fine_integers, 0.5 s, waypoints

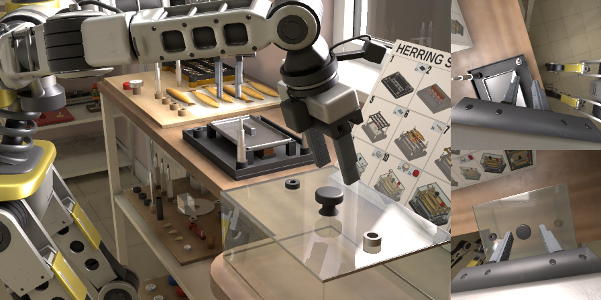R 536 -537 203, 28 12 -95, 39 -92 0, 55. L 421 -38 161, -4 -35 -94, -99 12 -1, 26. Base. Camera 364 -1313 539, 3 93 -37, 100 -5 -3
53638,-53715,20314,-29798,-6102,-4672,5478,42130,-3798,16076,18959,-21346,3509,2636,0,0,0

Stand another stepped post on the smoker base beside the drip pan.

53617,-53758,20297,-29805,-6099,-4669,5478,35577,14403,16589,19681,-22337,2121,3436,-8,-1,-1
